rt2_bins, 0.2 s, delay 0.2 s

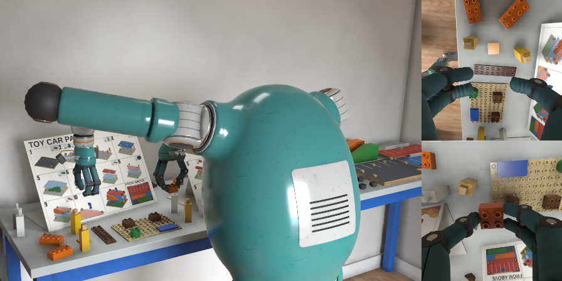R 418 76 129, 0 -1 -100, -4 100 -1, 28, tips 0 -23 146, 12 22 147, -12 22 147. L 398 372 158, 1 0 -100, 100 5 1, 43, tips 0 31 130, 12 -29 131, -12 -30 131. Base. Camera -1074 863 714, 82 -51 -25, -53 -85 3

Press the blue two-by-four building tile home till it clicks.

0 132 165 119 128 128 129 229 128 128 128 128 128 128 128 128 128 128 128 128 128 128 128 168 128 128 128 128 128 128 128 128 128 128 128 128
